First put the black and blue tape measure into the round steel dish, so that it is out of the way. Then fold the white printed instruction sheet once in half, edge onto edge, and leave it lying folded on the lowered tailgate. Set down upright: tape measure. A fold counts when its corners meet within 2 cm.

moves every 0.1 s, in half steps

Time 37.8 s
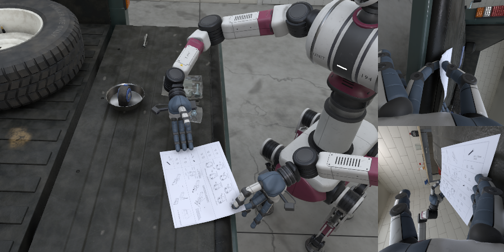C543 R504700450518526405495597525126t500424645i523574647m500574646r477574647e530671575 L542714393416540464459409492000t500510646i523404634m500494648r477409638e658661382

Li500507505
hold
Lr500501501
Li500504502
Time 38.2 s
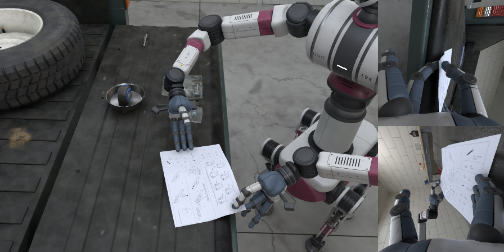C543 R504700451518526405495597525126t500424645i523574647m500574646r477574647e530671575 L542714393416540464459409492000t500509646i523411639m500494648r477410639e658661382

Li500505503
Li500505503
L498502499i500505503
hold
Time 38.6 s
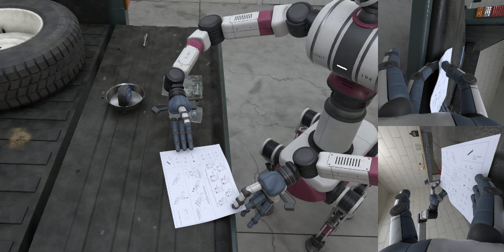C543 R504700451518526405495597525126t500424645i523574647m500574646r477574647e530671575 L542714393416540464459409492000t500509646i523416643m500494648r477412641e658661382

hold
hold
hold
L499496502494502502500
